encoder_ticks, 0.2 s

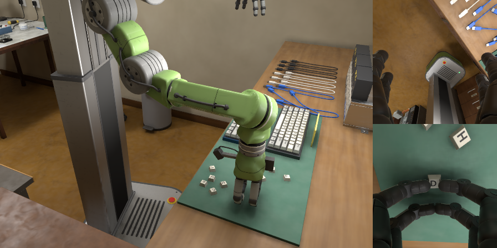R joints 22 1 21 70 145 110 41, 474 -357 814, 5 -2 -100, 15 99 -1, 9, tips 18 -12 131, 18 12 131, -18 6 130, -18 -7 130. L joints 39 -5 93 30 106 163 -168, 424 475 1116, 0 0 -100, 56 -83 0, 126, tips 18 74 147, 18 -74 147, -18 -74 147, -18 74 147. Torso joints 807. Base. Camera 429 -938 1378, -17 84 -52, 98 20 0
2303,2065,2291,2849,3698,3295,2515,9,18,-12,131,18,12,131,-18,6,130,-18,-7,130,2493,1988,3109,2392,3258,3907,132,126,18,74,147,18,-74,147,-18,-74,147,-18,74,147,807,0,0,2048

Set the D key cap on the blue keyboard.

2303,2058,2303,2859,3688,3314,2506,0,18,-9,129,18,8,128,-18,2,128,-18,-4,128,2493,1987,3110,2392,3258,3908,131,126,18,74,147,18,-74,147,-18,-74,147,-18,74,147,807,0,0,2048
